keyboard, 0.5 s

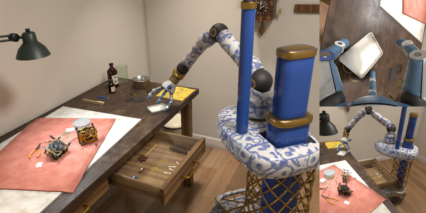R -57 754 1702, -63 73 -27, -68 -34 65, 119, tips 0 -68 147, 58 34 147, -59 33 146. Camera 904, -2 42 91, 100 6 0

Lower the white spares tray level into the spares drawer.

> a13 f4 s7 x13 thumb 0 5 0 index -7 -3 -1 middle 7 -3 1
